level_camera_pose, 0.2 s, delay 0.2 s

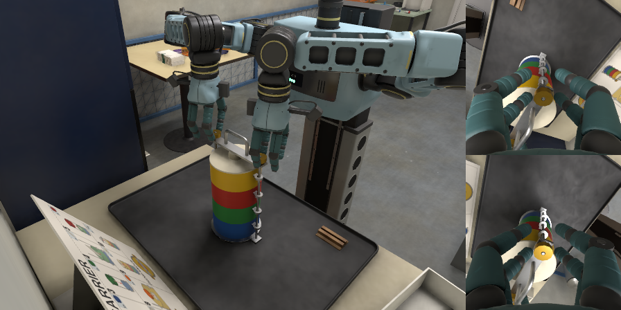R -59 372 681, 1 100 0, 34 0 94, 29, tips 19 -22 131, 19 23 131, -19 23 131, -19 -23 131. L 74 373 563, 0 100 -1, -34 -1 -94, 28, tips 19 22 131, 19 -22 131, -19 -23 131, -19 23 131. Base. Camera 629, 0 55 84, 100 0 0
R485593420501600500534500594029t500500500i500500500m500500500r500500500 L518593391500600499466499406028t500500500i500500500m500500500r500500500 B500500500

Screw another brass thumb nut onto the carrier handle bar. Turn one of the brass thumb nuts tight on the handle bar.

R485593417500600500471500596001t500514495i500479493m500480493r500521493 L519593394500600500529500404002t500486495i500520493m500519494r500481493
